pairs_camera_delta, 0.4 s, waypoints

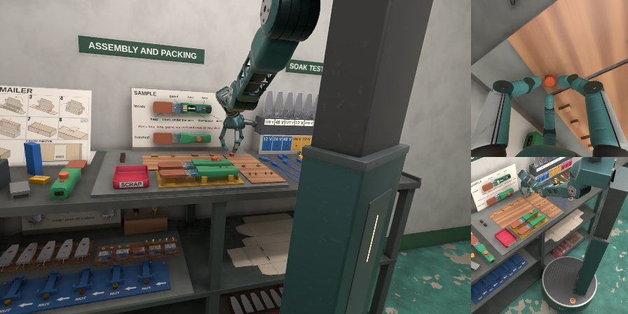R -15 -40 1275, -8 96 27, -66 15 -74, 33, tips 0 -25 152, 22 12 152, -22 12 152. Base. Camera 357, 8 -96 -27

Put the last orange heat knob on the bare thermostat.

position x=-2 y=+18 z=+5 thumb thumb_x=+0 thumb_y=+0 thumb_z=+0 index index_x=+0 index_y=+0 index_z=+0 middle middle_x=+0 middle_y=+0 middle_z=+0 | base forward=+0 left=+0 turn_left=+0.0
